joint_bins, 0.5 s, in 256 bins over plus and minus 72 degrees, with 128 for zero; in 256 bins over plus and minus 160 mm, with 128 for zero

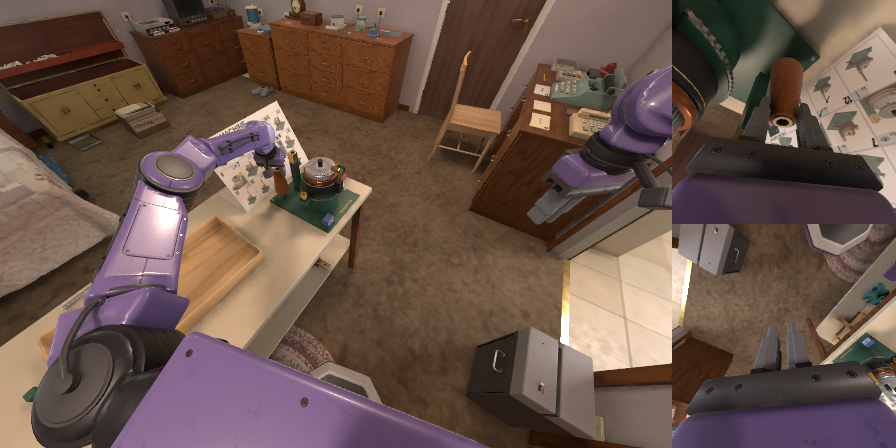R joints 137 49 57 93 -23 -114 47, 509 -269 1150, 0 1 -100, -45 89 0, 14. L joints 100 36 46 43 -44 -61 32, 709 450 919, 33 9 -94, -25 97 0, 38. Torso joints 768. Base. Head 18 52. Camera 122 23 1477, 58 19 -79, 31 -95 0

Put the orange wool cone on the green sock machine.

128 128 128 128 128 128 128 38 120 125 128 122 129 133 124 88 128 128 128 128 128 128
